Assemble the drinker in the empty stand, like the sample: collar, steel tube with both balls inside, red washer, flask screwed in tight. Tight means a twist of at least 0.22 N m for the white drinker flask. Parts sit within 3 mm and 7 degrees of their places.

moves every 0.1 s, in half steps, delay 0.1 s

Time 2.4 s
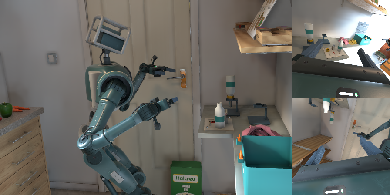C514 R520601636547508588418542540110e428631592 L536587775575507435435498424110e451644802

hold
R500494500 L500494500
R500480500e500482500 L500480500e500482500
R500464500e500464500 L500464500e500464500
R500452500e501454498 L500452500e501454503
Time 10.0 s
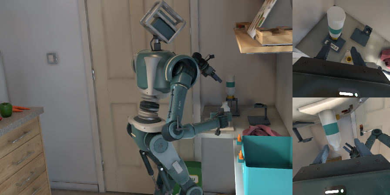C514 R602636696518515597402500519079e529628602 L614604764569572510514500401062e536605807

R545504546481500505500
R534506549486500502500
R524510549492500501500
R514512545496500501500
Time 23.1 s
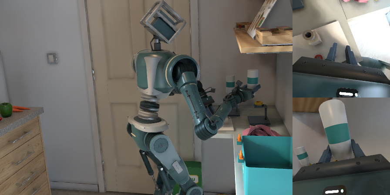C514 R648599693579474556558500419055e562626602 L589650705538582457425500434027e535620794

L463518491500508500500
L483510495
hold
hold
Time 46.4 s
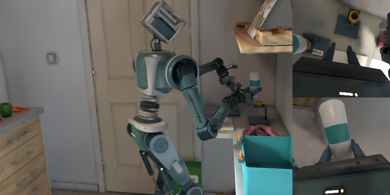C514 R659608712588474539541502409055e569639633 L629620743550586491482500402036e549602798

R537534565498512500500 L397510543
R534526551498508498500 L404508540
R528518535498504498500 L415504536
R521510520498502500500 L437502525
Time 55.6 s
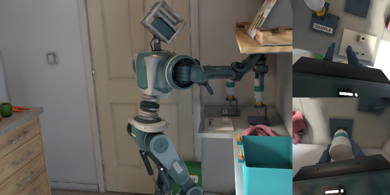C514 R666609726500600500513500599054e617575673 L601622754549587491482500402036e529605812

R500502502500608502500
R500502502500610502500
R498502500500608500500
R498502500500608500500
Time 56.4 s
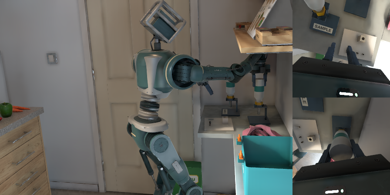C514 R666609726501600500599499488054e616578676 L601622754549587491482500402036e529604812

R498502500500610502500
R498502500500608502500
R498502500500610502500
R498502502500604502500
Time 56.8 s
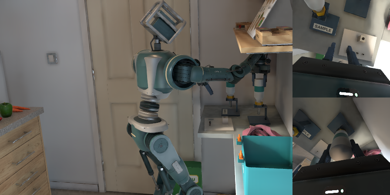C514 R666609726501600500561500421054e615579677 L601622754549587491482500402036e529605812

R498502502500580502500
R498502502500552502500
R500502500502538502500
R500502500502536502500
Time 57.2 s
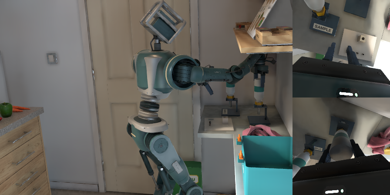C514 R666609726500600500520500402054e614580678 L601622754549587491482500402036e529605812

R500502500502536500500
R498502502500540500500
R500502502500564500500
R500502502500586500500
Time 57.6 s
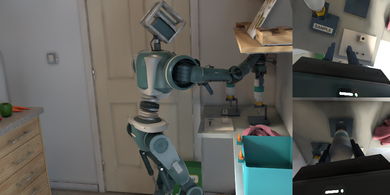C514 R666610726500600500486500401054e614581679 L601622754549587491482500402036e529605812

R500502500500576500500
R500502500502554502500
R500502500502540502500
R500502500500536500500
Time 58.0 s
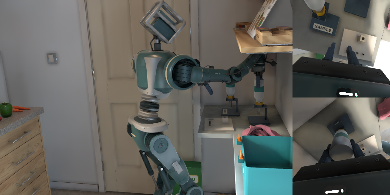C514 R666610726500600500444500417054e613581680 L601622754549587491482500402036e529605812

R500502502500534500500
R500502500500540500500
R500502500500564500500e501500504
R500502500500592500500
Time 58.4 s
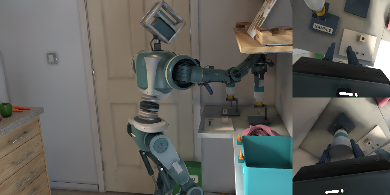C514 R666610726500600500420500440054e613582681 L601622754549587491482500402036e529605812

R500502500500606500500
R500502500498604502500e495500505
R500502500498588502500
R498502500500568502511
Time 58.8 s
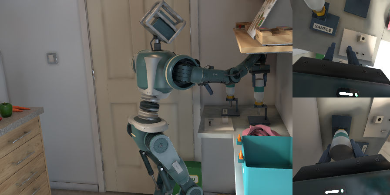C514 R666610726500600500400500507054e612582682 L601622754549587491482500402036e529605812

R498502500500546502500e498500498
R500502500500526500500
R500498498500492500500
R500500500500456500500
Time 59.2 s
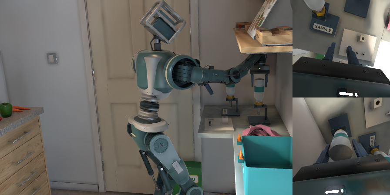C514 R666610726500600500403500526065e612583682 L601622754549587491482500402036e529605812

R500498500500422500500
R500498500500402500500
R500500500500394500500
R500500500500392500500
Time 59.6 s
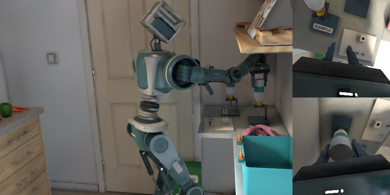C514 R666610726500600500407500462065e613582681 L601622754549587491482500402036e529605812

R500500500502390500500
R500500500502392500500
R502500498500392500500e509488485
R502500500500392500500
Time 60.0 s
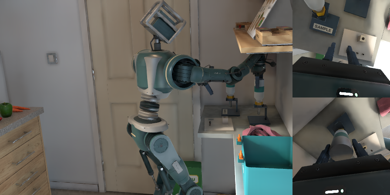C514 R666610726500600500462500408065e614580678 L601622754549587491482500402036e529605812

R500498500500392500500
R500500500500392500500
R500500500500392500500
R500500500502390500500
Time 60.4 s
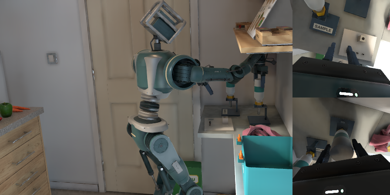C514 R666610726500600500538500408065e615579676 L601622754549587491482500402036e529605812

R500500500502392500500
R500500498500394500500
R500500500500392500500
R500500500500390500500
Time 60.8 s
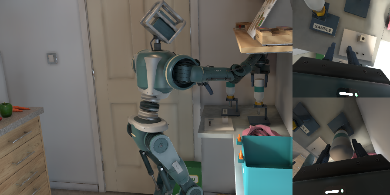C514 R666610726500600500592500462065e616578675 L601622754549587491482500402036e529605812

R500500500500392500500
R500498500500392500500
R500500500500392500500
R502500500500392500500
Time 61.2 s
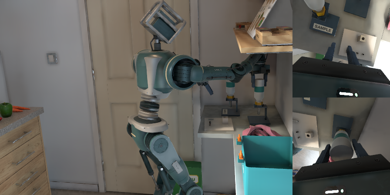C514 R666610726500600500592500538065e616576674 L601622754549587491482500402036e529605812

R500500500500390500500e504488490
R500500500500390500500
R500500498502392500500
R500500500502392500500
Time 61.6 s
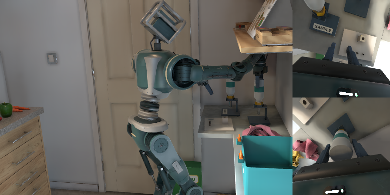C514 R666610726500600500538500592065e617574673 L601622754549587491482500402036e529605812

R500500500500392500500
R500500500500396500500
R500500500500412500500
R502500500500430500485
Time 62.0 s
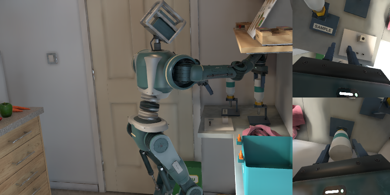C514 R666610726500600500467500594065e617573672 L601622754549587491482500402036e529605812

R500498500502452500500
R500500500502472500500
R500500500500486500500
hold
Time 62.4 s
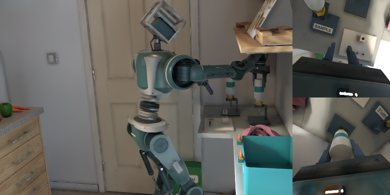C514 R666610726500600500445500583054e617573672 L601622754549587491482500402036e529605812

hold
hold
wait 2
R500502500500524500500
R500502500500552500500
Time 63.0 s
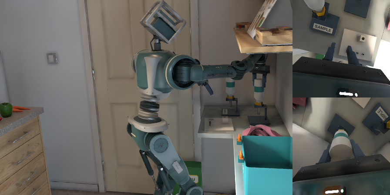C514 R666610726500600500446500584054e617573672 L601622754549587491482500402036e529605812

R500502500500578500500
R500502500500598500500
R500502500500608500500
R500502500500608500500e500504500
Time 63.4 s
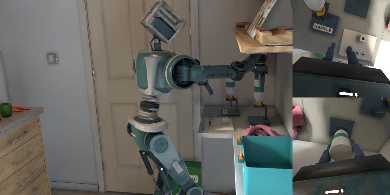C514 R666610726500600500503500600054e617574673 L601622754549587491482500402036e529605812

R500502500500608500500
R500502500500608502500
R500502500500610502500
R498502502498608500500
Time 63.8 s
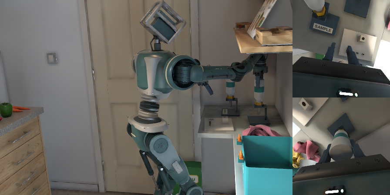C514 R666610726500600500573500569054e617575673 L601622754549587491482500402036e529605812

R498502502498608500500
R500502500500610502500
R500502500502608502500
R498502500500608502500
